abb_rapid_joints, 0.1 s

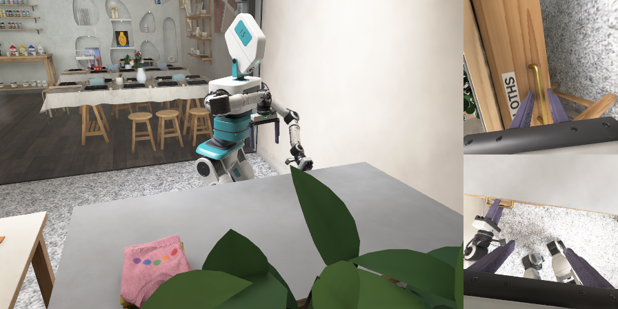R joints 106 53 -95 136 100 -85 122, 319 -165 911, 5 7 -100, -64 -76 -9, 128. L joints 49 23 -91 79 -5 -24 -20, 572 -37 660, 65 -54 -53, -41 34 -85, 33. Torso joints 290. Base. Camera 957 -1551 1478, -48 79 -38, 85 52 0
T_ROB_R: MoveAbsJ [106.4,53.1,-94.7,135.7,100.4,-84.7,122.1], vmax, fine, tool0;
T_ROB_R: g_MoveTo 128.0;
T_ROB_L: MoveAbsJ [48.8,22.8,-90.6,79.4,-4.8,-23.9,-20.1], vmax, fine, tool0;
T_ROB_L: g_MoveTo 33.5;
Set_torso [290.2];
Set_base [0.0,0.0,0.0];

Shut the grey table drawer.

T_ROB_L: MoveAbsJ [48.2,22.9,-90.1,79.6,-5.6,-23.8,-20.0], vmax, fine, tool0;
T_ROB_L: g_MoveTo 36.6;
Set_base [-0.2,0.1,0.0];
